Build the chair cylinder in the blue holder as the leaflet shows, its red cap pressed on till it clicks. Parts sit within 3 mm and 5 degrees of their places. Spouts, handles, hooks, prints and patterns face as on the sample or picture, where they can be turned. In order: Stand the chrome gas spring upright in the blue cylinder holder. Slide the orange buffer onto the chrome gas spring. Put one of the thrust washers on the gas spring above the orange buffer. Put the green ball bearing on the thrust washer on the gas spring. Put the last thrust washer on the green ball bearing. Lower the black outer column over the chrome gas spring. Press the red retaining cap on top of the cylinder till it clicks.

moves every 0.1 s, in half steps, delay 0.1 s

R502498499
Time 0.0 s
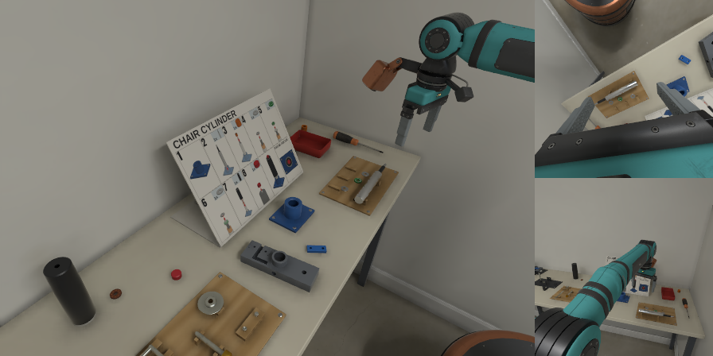C537 R593601431500600500422500438110

B503503500
B511509500
B522519500
B534528500
B542536500
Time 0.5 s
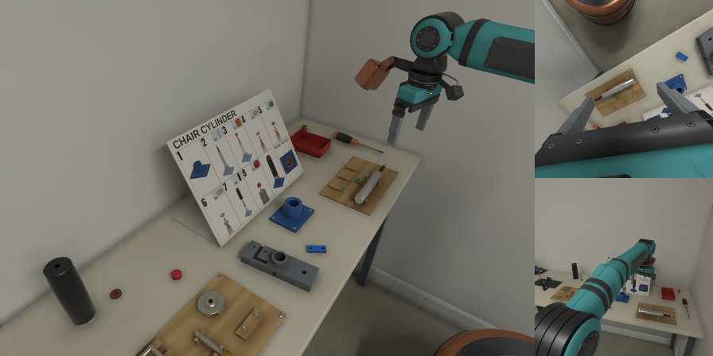C537 R586601432500600500422500438110

B548541500
B549543500
B549542500
B545538500
B539533500
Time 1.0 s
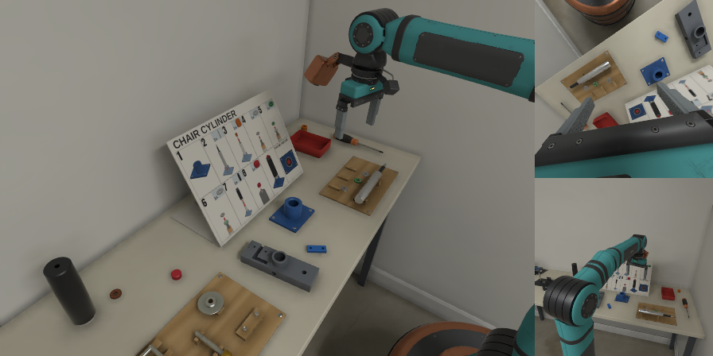C537 R554601438500600500422500438110

B529525500
B518516500
hold
hold
hold
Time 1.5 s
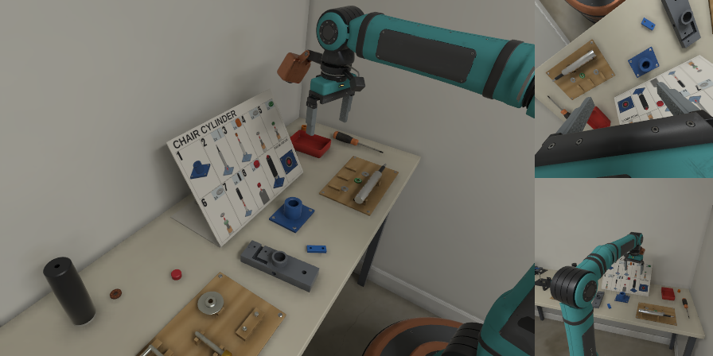C537 R541601440500600500422500438110

hold
hold
hold
hold
R514510503498510501500
R527522509496520500500
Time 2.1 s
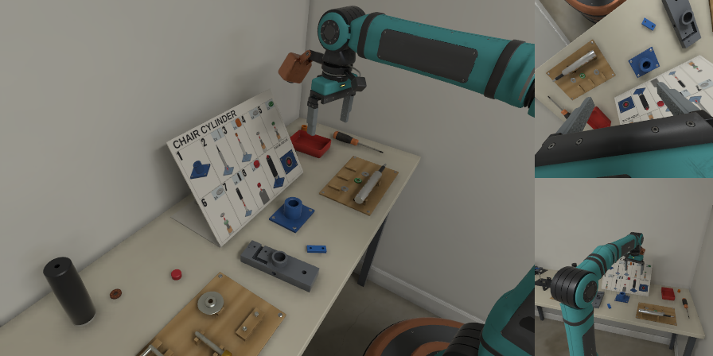C537 R541601441500600500422500438110

R542540516491532499500
R553550523489540500460
R561558526489546500460
R565562527487550500460
R565562527487552499470
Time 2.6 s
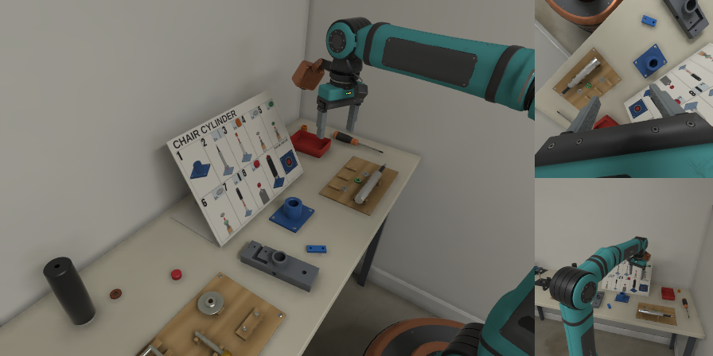C537 R548609444500600495411497455076

R565564527487552499500
R565564527489552498500
R565562527489552498500
R565562527489552498500
R564562528487550500500
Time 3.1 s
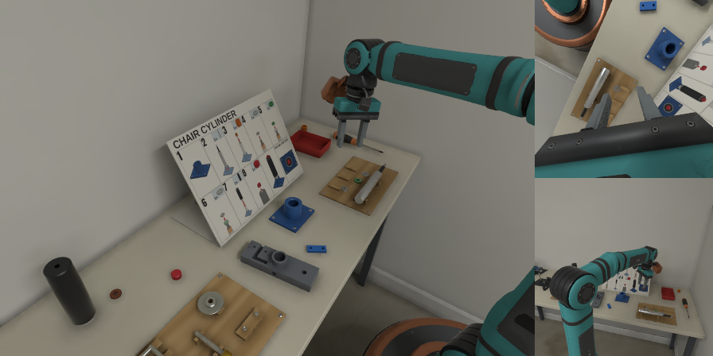C537 R561621449497599487401495488046

R564564528487550500500
R564562528487550500500
R564562528489552498500
R564562528489552498500
R564562528489550498500
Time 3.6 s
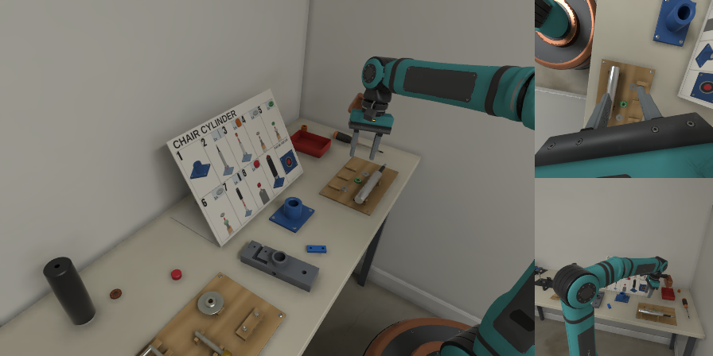C537 R573634455491597480403495522046

R561560526489550498500
R556556524489544498500
R546548521491538499500
R533538513494524500500
R517530506497514499500
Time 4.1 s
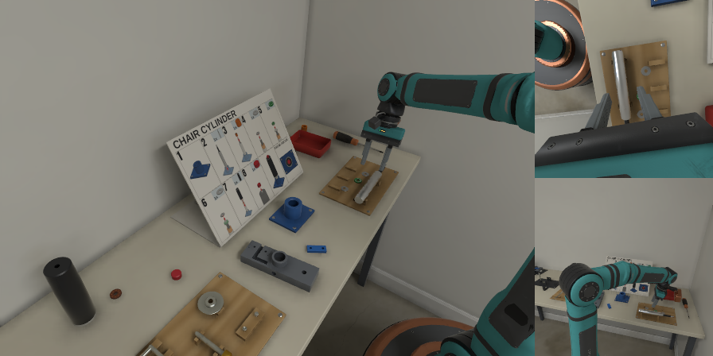C537 R583644459485596476413499550046

R507520502
R504514499
hold
R501502497500500500500
hold
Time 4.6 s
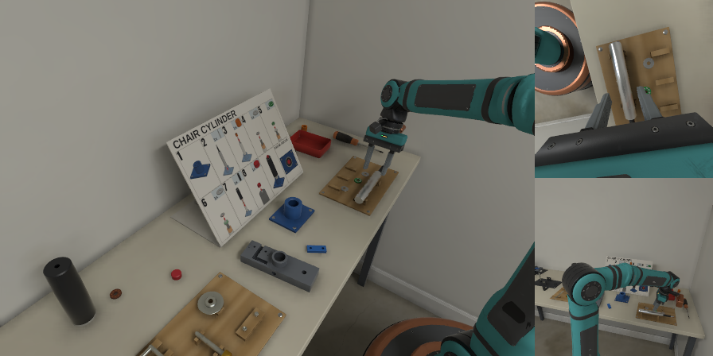C537 R586650461483596476418500557046

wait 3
R501496497
hold
hold
R501522497
R501546497
R501566497
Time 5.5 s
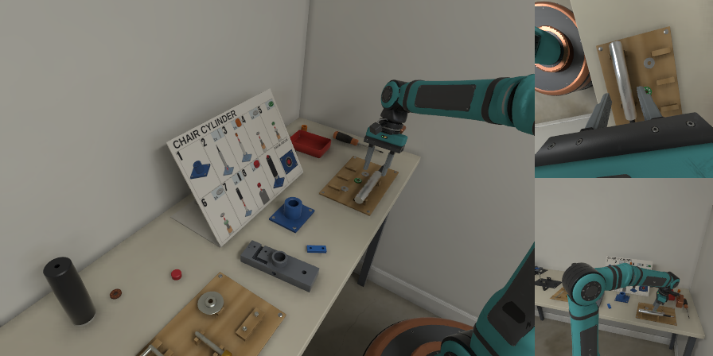C537 R586651461483596476418500557046

R501568497
R501556497
R501538497
R499522498
R499512498
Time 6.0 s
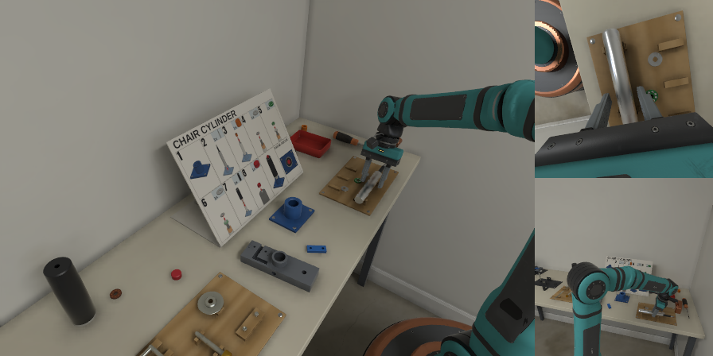C537 R586662461483595475418500557046

R499506498
hold
hold
R501498497500500500460
R501498497500500500460
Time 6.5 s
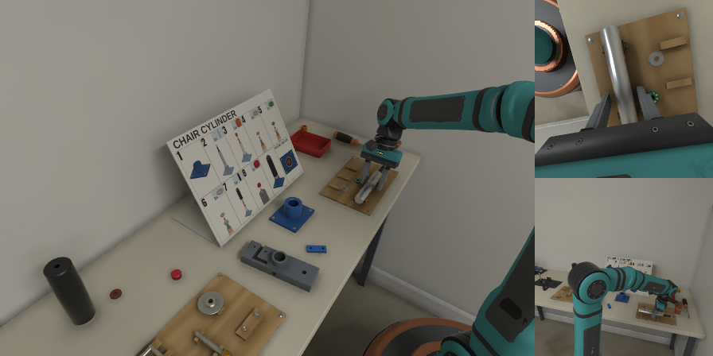C537 R586664461483595476418500557046

R501498497500500500463
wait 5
R500470500502500499500
R497444499507500495500
R487420494517500489500
R474410486529500481500
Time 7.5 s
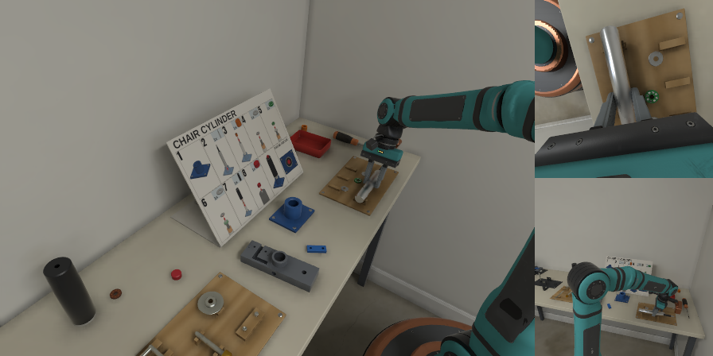C537 R586662461484596476418500557027

R450416474538500475500
R429426464543500471500
R414436457545500471500
R408440453545500471500
R405442452545500472500
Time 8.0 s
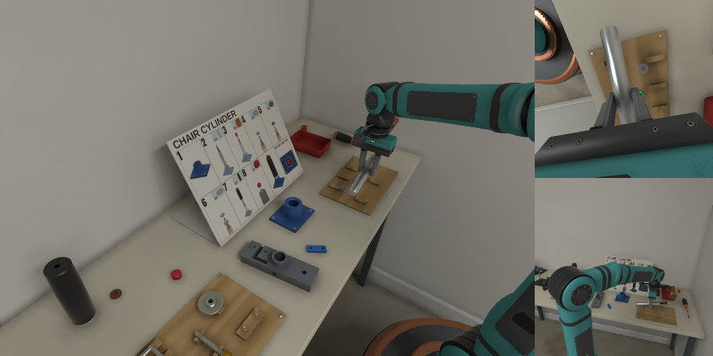C537 R577647457500600499418501557027

R405440452545500472500
R405440452545500472500
R405440452545500471500
R405440452543500471500
R405440452543500471500
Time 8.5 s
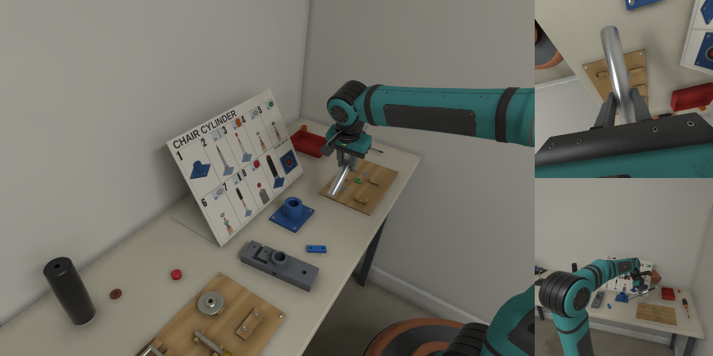C537 R561638449518595526418500558027

R405438452543500471500
R405436450545498471500
R405436450545498471500
R406438449545500471500
R412448454545500471500
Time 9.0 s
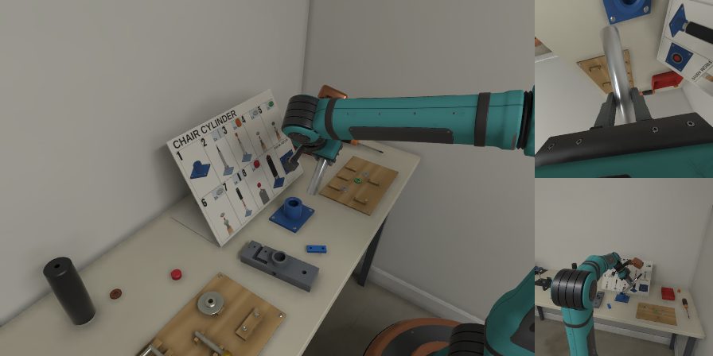C537 R541625439537576554418500557027

R421464459545500471500
R436490466544500469500
R452512475543500471500
R470530483537500473500
R484538491531500480500
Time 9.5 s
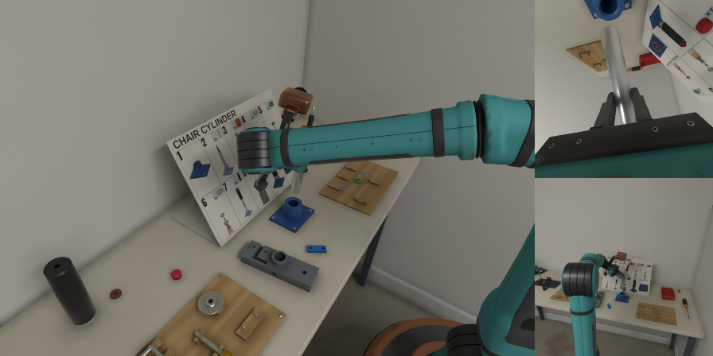C537 R527619432549551571418500557027

R494534496522500485500
R499526498515500490500
R502514499
R502508499505500496500
hold
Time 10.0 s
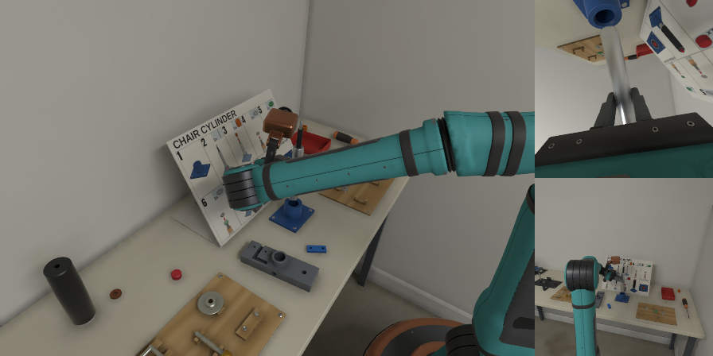C537 R523626431554531578418500557027

R502500499
hold
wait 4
R504494500
hold
hold
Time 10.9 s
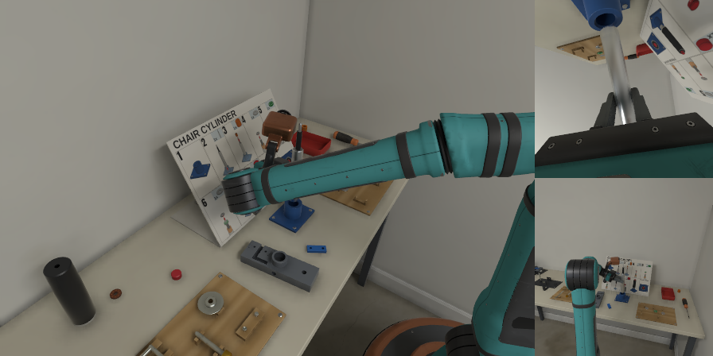C537 R523627431554530578418500557027

R505506502
R505516502
R505524502
R504528500
R504536499
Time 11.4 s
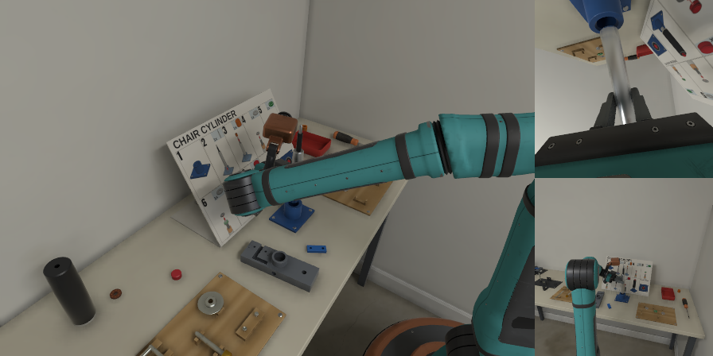C537 R524629431554530578418500557027

R504546499
R502550499
R503548501
R503538501
R502526499
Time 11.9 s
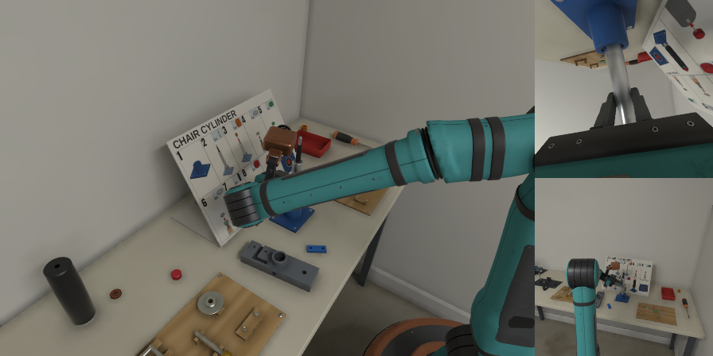C537 R524638431554530578418500557027

hold
R502504499
hold
hold
R503500501500500500519
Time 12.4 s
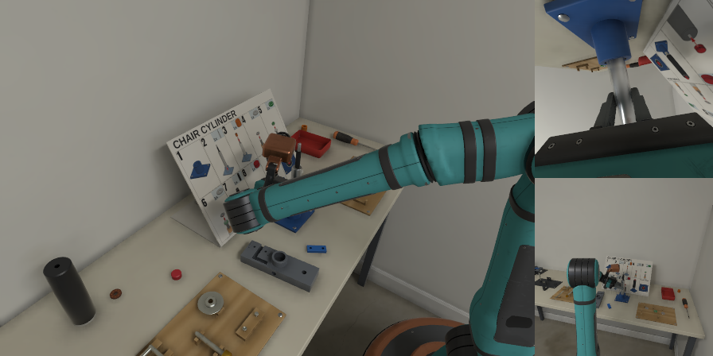C537 R524642431555530578418500557027

hold
hold
hold
R496488489
R483472470
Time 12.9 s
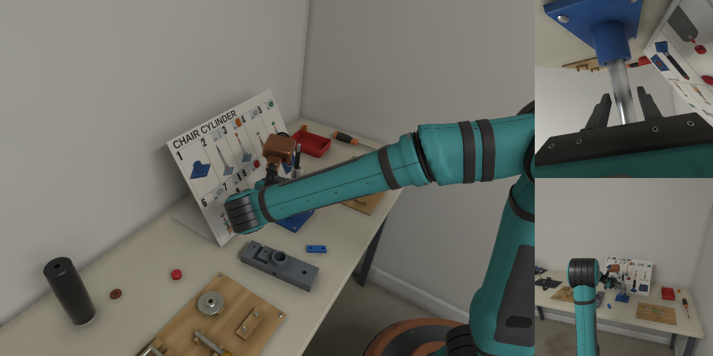C537 R524642431555529578418500557046

R473440457
R472404455
R480374465
R490352480
R497344493
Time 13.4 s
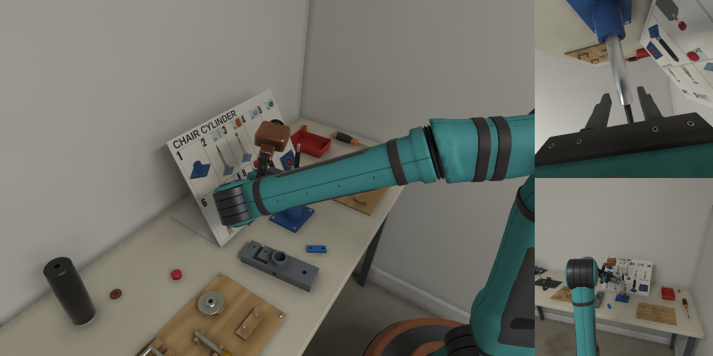C537 R519628425554530578418500557046

R503340501
R507344519499500503500
R512352543495500504500
R516374577491500505500
R521400607488498509500
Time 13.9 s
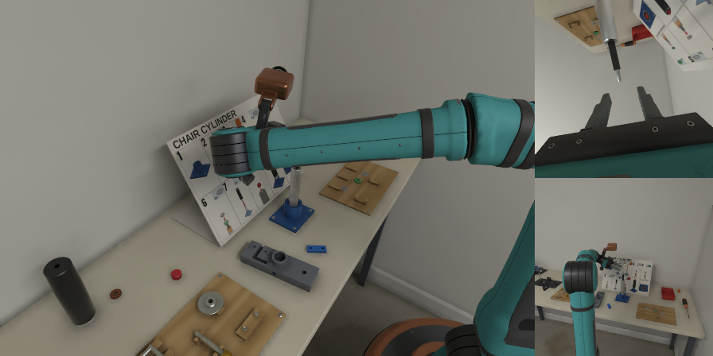C537 R519599427554532578418500557046

R525432631486498509500
R528458645485496510500
R529480653485496510490
R528498656483496511500
R528510656483496513500
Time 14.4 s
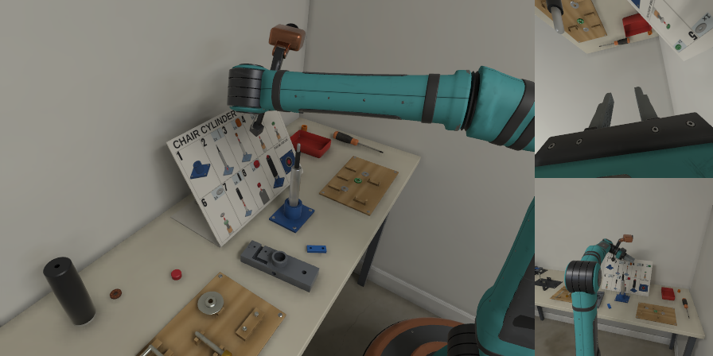C537 R524588452551543574417501556036

R530518655483496513500
R530524655483496513500
R530530655483496513500
R528532656483496513500
R528534656483496513500
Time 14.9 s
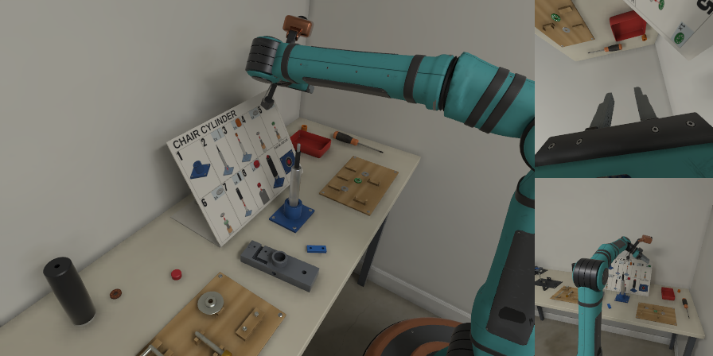C537 R529592481546556569416501554036

R527534654483496511500
R527534654483496511500
R527534654483498513500
R527536654483498513500
R529540652483498513500
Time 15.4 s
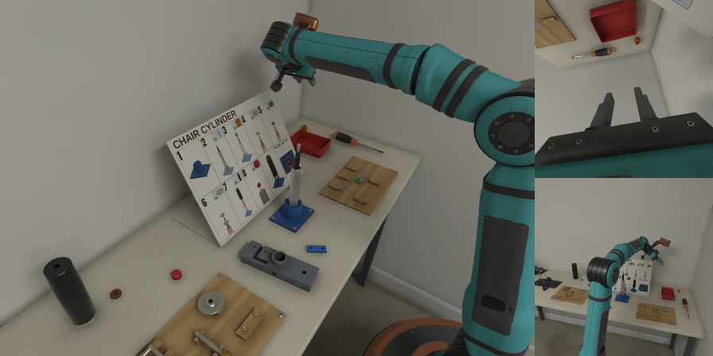C537 R534598511540567563415501553036

R528548650483496511500
R526560644483496511500
R525572636485496510500
R523588626486498509500
R520602612488498509500
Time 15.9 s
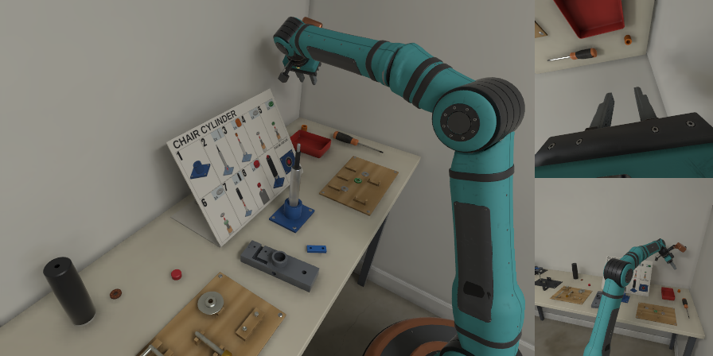C537 R539609539533577555414501551036

R517618596490498508500
R515632580492498507500
R512638560493498505500
R508640544495500504500
R503628526497500503500
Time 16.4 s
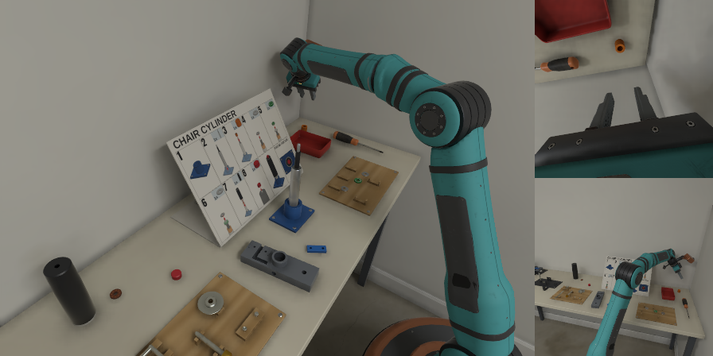C537 R542633556529582550413500550036

R503606514
R502580506
R502554499
R500536500
R499522498
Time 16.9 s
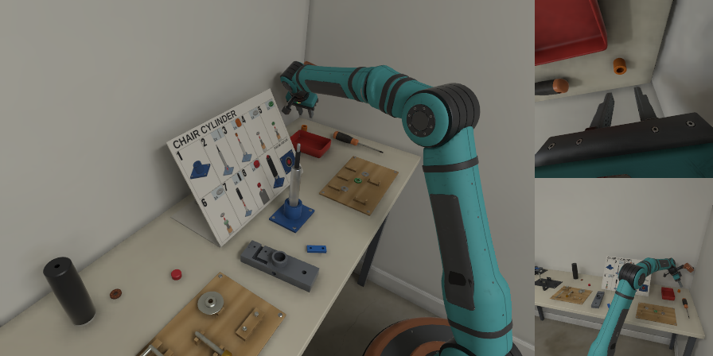C537 R543651559528582549413500550036

R499512498
hold
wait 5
R499496496
hold
hold
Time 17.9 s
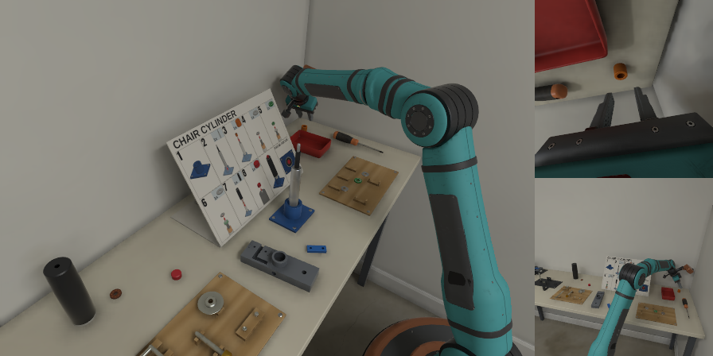C537 R543654559528583549413500550036

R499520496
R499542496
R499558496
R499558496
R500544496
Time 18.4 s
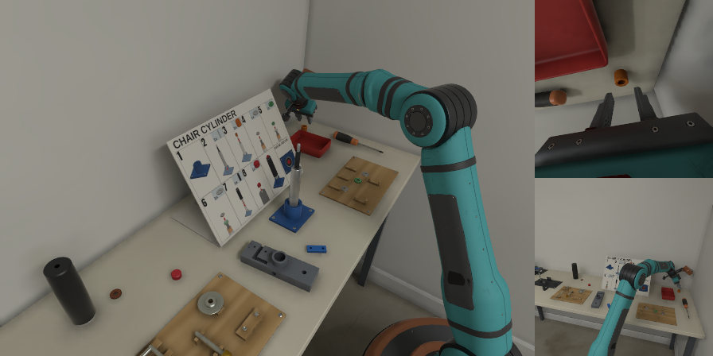C537 R542659558528583549413500550036

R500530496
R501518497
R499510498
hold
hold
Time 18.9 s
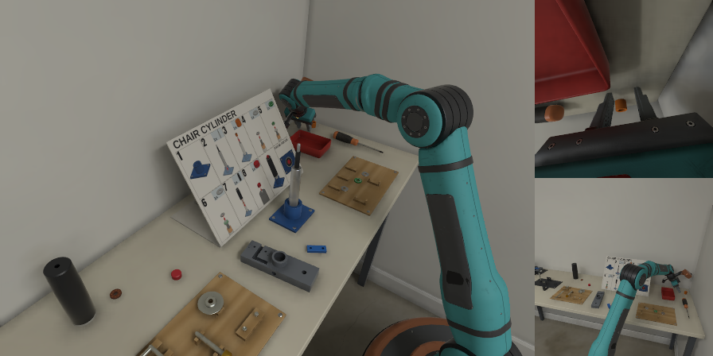C537 R542666558528582549413500550036

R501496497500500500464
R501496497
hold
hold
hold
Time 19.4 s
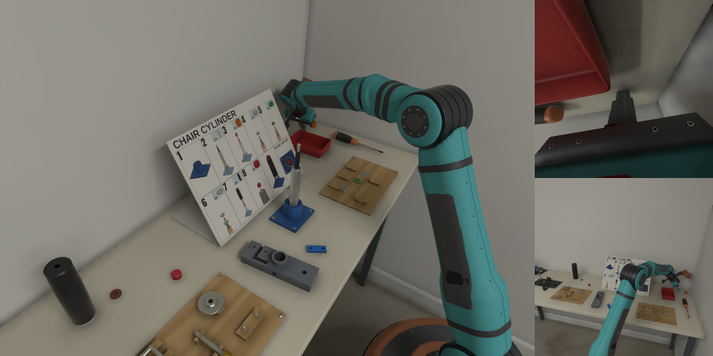C537 R542666558528583549413500550000

hold
R505492502503506497536
R509486507508512493500
R515478512515520488500
R519472516520526486500
R521468516522528485500
